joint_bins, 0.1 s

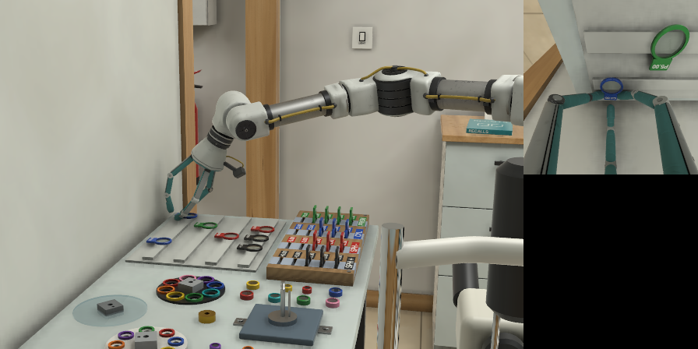R joints 96 27 -104 57 82 -52 -28, 908 -259 23, 50 3 -86, 38 89 25, 23, tips 0 -20 199, 15 10 199, -13 8 199. Torso joints 290. Base. Camera 244 1353 542, 26 -93 -24, -96 -27 0

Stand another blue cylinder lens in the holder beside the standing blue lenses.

129 131 127 134 124 130 133 7 128 129 128 127 127 128 129 128 128 128 128 128 128
